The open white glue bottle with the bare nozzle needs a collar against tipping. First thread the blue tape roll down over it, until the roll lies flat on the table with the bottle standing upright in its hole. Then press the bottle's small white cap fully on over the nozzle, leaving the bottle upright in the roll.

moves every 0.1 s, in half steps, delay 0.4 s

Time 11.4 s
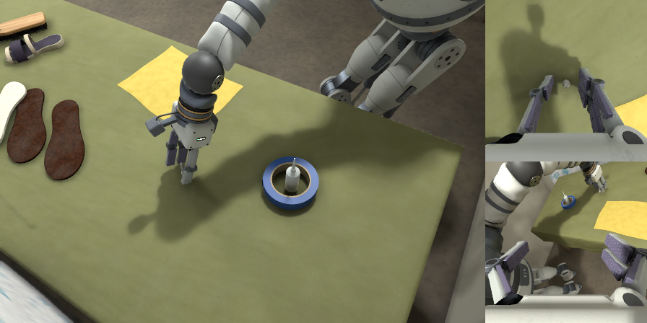C557 R509581462510557418410541517120e527570569 L457648346466592481452500588045e524569398

hold
hold
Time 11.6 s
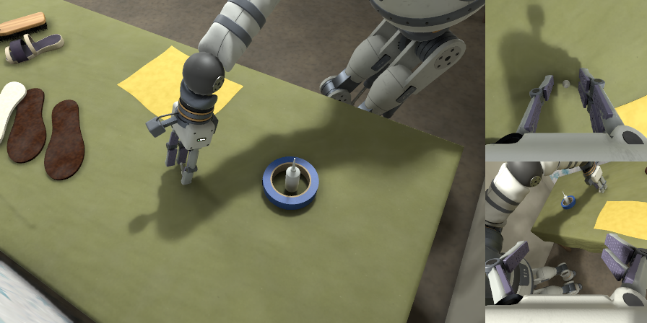C557 R509581462510557418410541517120e527570569 L457648346466592481453500588045e524569398

L500500500500500500470
hold
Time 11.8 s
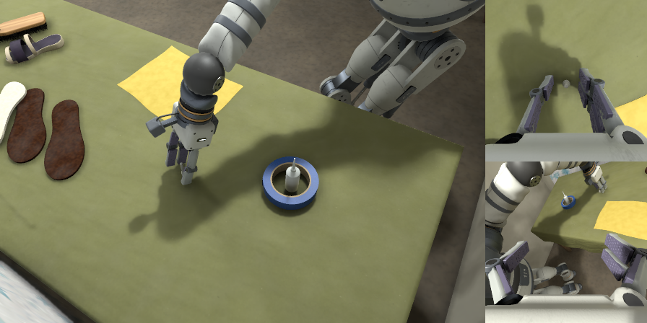C557 R509581462510557418410541517120e527570569 L457648346465592481453500588044e524568398

hold
hold
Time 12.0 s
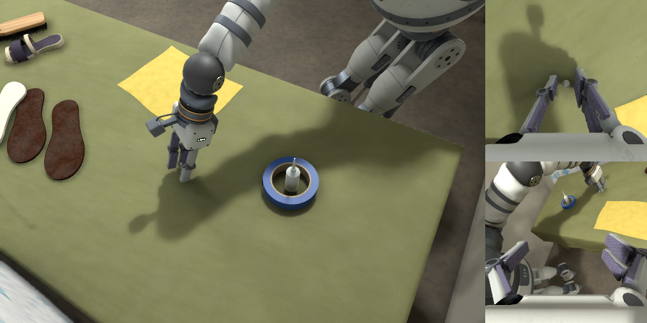C557 R509581462510557418410541517120e527570569 L457648346466592481453500588008e524569398

hold
hold
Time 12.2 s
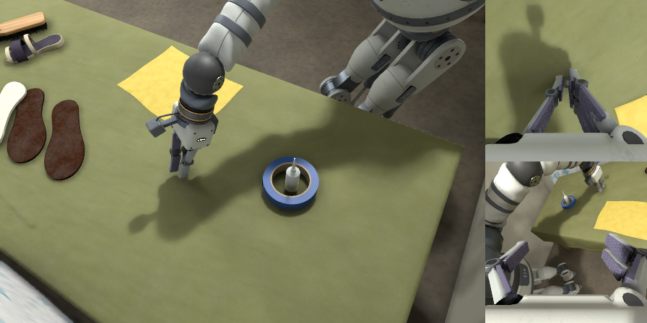C557 R509581462510557418410541517120e527570569 L457648346466592481453500588008e524568398

hold
L504466501
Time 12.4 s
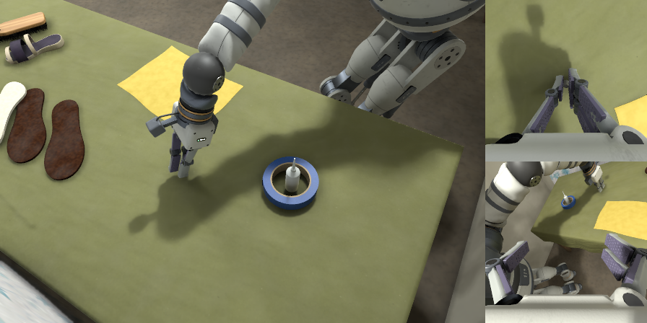C557 R509581462510557418410541517120e527570569 L457648346466592481453500588008e524568398

L513432501500498500500
L531406498500496500500
L551406497500494500500
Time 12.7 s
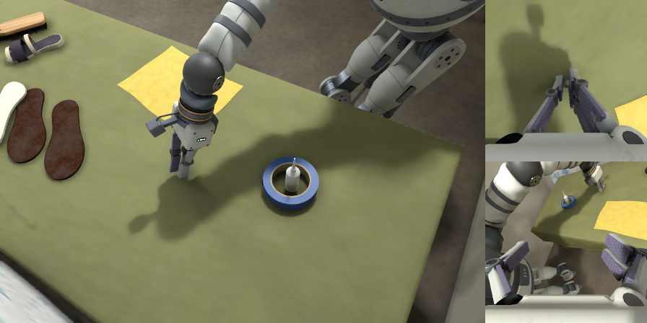C557 R509581462510557418410541517120e527570569 L457648346466592481453500588008e524568398

L572416497500492500500e536412529
L589432498500492497500e542418531
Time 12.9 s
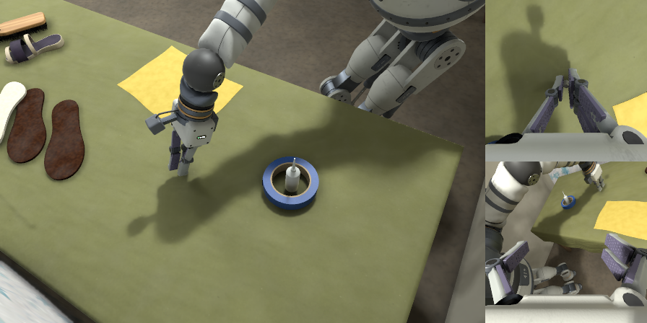C557 R509581462510557418410541517120e527570569 L458642347465592481452500588008e525564400

L603448497501494496500
L610462496501494496500
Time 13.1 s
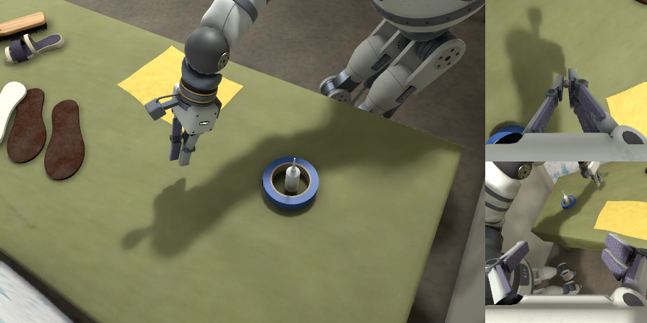C557 R509581462510557418410541517120e527570569 L462632346465591480451500587008e527556403

L612474494500492497500
L609486497500492497500
